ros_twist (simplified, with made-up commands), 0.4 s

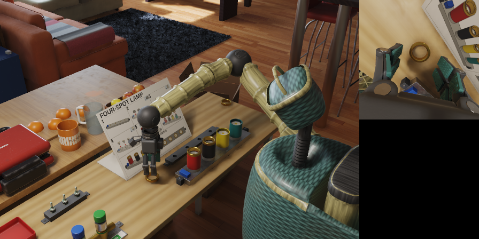R 606 96 73, -1 -1 -100, 55 -84 1, 76. Base. Camera -328 1010 1120, 55 -64 -54, -76 -65 -1

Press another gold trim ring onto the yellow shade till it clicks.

twist: {linear: {x: 0.004, y: 0.004, z: -0.034}, angular: {x: 0.00, y: 0.00, z: 0.00}}
gripper: {position: 0.076}
cmd_vel: {linear: {x: 0.000, y: 0.000}, angular: {z: 0.000}}
